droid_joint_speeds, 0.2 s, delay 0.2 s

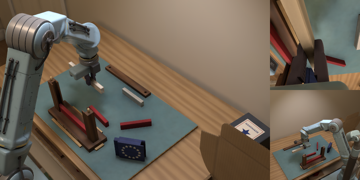R joints -14 27 14 104 -22 57 105, 504 201 144, 0 2 -100, 100 0 0, 12. Torso joints 488. Camera -36 -721 1026, 46 58 -67, 75 -66 -6

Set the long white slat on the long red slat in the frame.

[0.25, -0.58, 0.02, 0.47, 0.23, 0.10, -0.39, 1.00, 0.000]
